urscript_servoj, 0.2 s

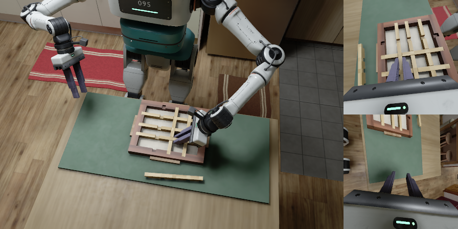R joints 31 58 -25 137 -117 87 -28, 426 -206 153, 46 27 -85, 89 -16 43, 40. L joints 60 57 -71 89 -75 66 -65, 486 207 40, 3 -57 -82, -100 -5 0, 13. Torso joints 337. Base. Camera 1028 302 1132, -51 -11 -85, -22 97 0
servoj([0.5391, 1.0166, -0.4379, 2.3895, -2.0441, 1.5183, -0.4900]) # right
rq_move(176) # right
servoj([1.0441, 0.9902, -1.2408, 1.5606, -1.3089, 1.1440, -1.1282]) # left
rq_move(230) # left
set_torso([0.337])
set_base([0.000, 0.000, 0.0000])

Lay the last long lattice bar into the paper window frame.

servoj([0.5448, 1.0131, -0.4400, 2.3868, -2.0429, 1.5230, -0.4900]) # right
servoj([1.0390, 0.9899, -1.2424, 1.5574, -1.3094, 1.1409, -1.1329]) # left
rq_move(255) # left
set_base([0.000, 0.000, -0.0002])
